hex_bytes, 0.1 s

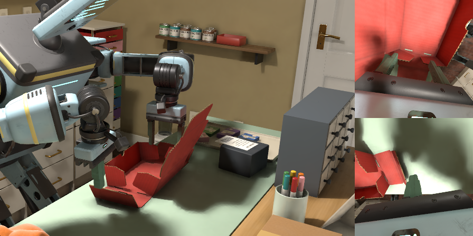R -156 538 1122, 7 99 13, -38 14 -91, 0. L -1 544 1437, 3 100 -2, -92 4 39, 81. Base. Camera 622, 2 31 95, 100 -6 0

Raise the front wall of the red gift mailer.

81B83C87484C8087FFFFF800800800800800800425800800800
